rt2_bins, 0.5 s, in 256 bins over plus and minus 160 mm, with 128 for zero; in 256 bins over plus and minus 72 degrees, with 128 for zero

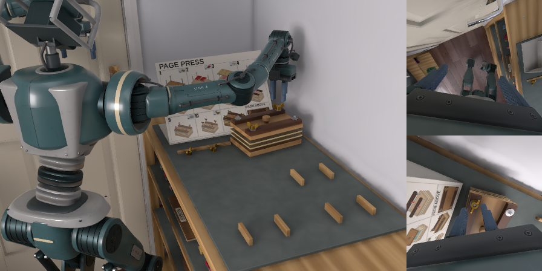R 504 -568 150, 0 -1 -100, -35 -94 1, 30. L 388 150 310, 0 0 -100, 0 -100 0, 110. Base. Camera -982 -743 708, 86 27 -43, 28 -96 -4

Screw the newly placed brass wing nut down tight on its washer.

0 128 128 129 128 128 222 185 128 128 128 128 128 128 0 128 128 128
